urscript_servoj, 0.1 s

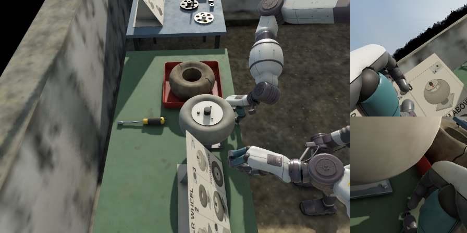R joints 96 38 -100 117 28 -93 128, 642 -87 0, 8 11 -99, 78 -63 0, 3, tips 24 41 134, 27 75 135, 9 54 93. L joints 102 83 -88 131 8 -36 80, 687 303 259, 55 -12 -83, -81 19 -56, 6, tips 24 -39 133, 26 -77 136, 8 -54 93. Torso joints 423. Base. Camera 836 691 1043, 6 -60 -80, -100 -3 -4
servoj([1.6781, 0.6596, -1.7489, 2.0447, 0.4967, -1.6302, 2.2361]) # right
rq_move(248) # right
set_thumb([0.024, 0.041, 0.134]) # right
set_index([0.027, 0.075, 0.135]) # right
set_middle([0.009, 0.054, 0.093]) # right
servoj([1.7797, 1.4415, -1.5391, 2.2901, 0.1370, -0.6367, 1.3955]) # left
rq_move(242) # left
set_thumb([0.024, -0.039, 0.133]) # left
set_index([0.026, -0.077, 0.136]) # left
set_middle([0.008, -0.054, 0.093]) # left
set_torso([0.423])
set_base([0.000, 0.000, 0.0000])

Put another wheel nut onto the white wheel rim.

servoj([1.6791, 0.6592, -1.7472, 2.0459, 0.4985, -1.6322, 2.2351]) # right
rq_move(253) # right
set_thumb([0.024, 0.044, 0.133]) # right
set_index([0.027, 0.073, 0.135]) # right
set_middle([0.009, 0.054, 0.092]) # right
servoj([1.7801, 1.4409, -1.5393, 2.2896, 0.1382, -0.6374, 1.3939]) # left
rq_move(241) # left
set_middle([0.008, -0.054, 0.094]) # left
set_base([0.000, 0.000, 0.0002])
